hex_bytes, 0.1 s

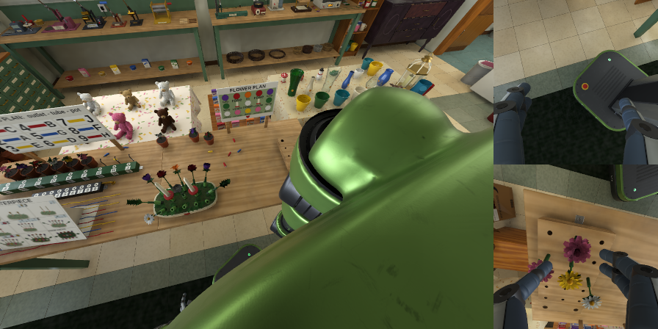R 408 817 461, -8 99 14, -87 0 -49, 70, tips 0 -44 146, 12 43 147, -12 43 147. L -259 1104 -150, 6 89 45, 98 3 -17, 126, tips 0 75 145, 12 -74 147, -12 -74 147. Base. Head -42 57. Camera 1811, 0 85 53, 100 0 0

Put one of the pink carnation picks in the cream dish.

7F7807834800800800717800800800800800800800800800800800800800800800000800800800800800800800800800800800800800800
